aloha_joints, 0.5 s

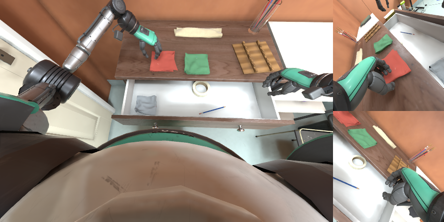R joints 5 121 -42 125 18 -1 82, 375 -393 230, 5 2 -100, 96 28 5, 22, tips 15 28 124, 21 65 125, 4 65 125, -12 66 122, -27 68 109. L joints 51 29 -41 70 80 -81 -66, 544 133 192, 0 0 -100, -5 100 0, 30, tips 15 -24 124, 21 -69 125, 4 -70 125, -12 -70 121, -28 -71 109. Torso joints 283. Base. Head 6 66. Camera 93 6 641, 33 4 -94, 10 -100 -1
[0.898, 0.498, -0.709, 1.230, 1.401, -1.411, -1.143, 0.31, 0.015, -0.024, 0.124, 0.021, -0.069, 0.125, 0.004, -0.070, 0.125, -0.012, -0.070, 0.121, -0.028, -0.071, 0.109, 0.085, 2.108, -0.733, 2.178, 0.317, -0.026, 1.431, 0.23, 0.015, 0.028, 0.124, 0.021, 0.065, 0.125, 0.004, 0.065, 0.125, -0.012, 0.066, 0.122, -0.027, 0.068, 0.109, 0.283, 0.000, 0.000, 0.000, 0.099, 1.149]

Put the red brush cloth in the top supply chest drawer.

[0.877, 0.484, -0.716, 1.199, 1.386, -1.378, -1.174, 0.31, 0.015, -0.024, 0.124, 0.021, -0.069, 0.125, 0.004, -0.070, 0.125, -0.012, -0.070, 0.121, -0.028, -0.072, 0.109, 0.085, 2.108, -0.733, 2.178, 0.317, -0.026, 1.431, 0.24, 0.015, 0.028, 0.124, 0.021, 0.066, 0.125, 0.004, 0.066, 0.125, -0.013, 0.065, 0.122, -0.027, 0.068, 0.109, 0.283, 0.000, 0.000, 0.000, 0.099, 1.149]
